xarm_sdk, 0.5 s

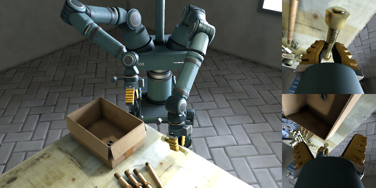R 527 -170 208, 37 1 -93, -91 17 -37, 87. L 694 19 84, 22 5 -97, -76 63 -14, 16. Camera 1517 -141 933, -82 1 -57, 3 100 -3
right.set_servo_cartesian([527.4, -170.2, 208.3, -158.4, 4.2, -98.9])
right.set_gripper_position(849)
left.set_servo_cartesian([693.7, 19.3, 84.4, -171.9, 10.1, -128.4])
left.set_gripper_position(158)

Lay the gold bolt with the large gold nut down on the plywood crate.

right.set_servo_cartesian([527.4, -170.1, 208.5, -158.4, 4.2, -98.8])
right.set_gripper_position(850)
left.set_servo_cartesian([702.6, 25.0, 28.4, -178.7, 16.0, -134.6])
left.set_gripper_position(69)
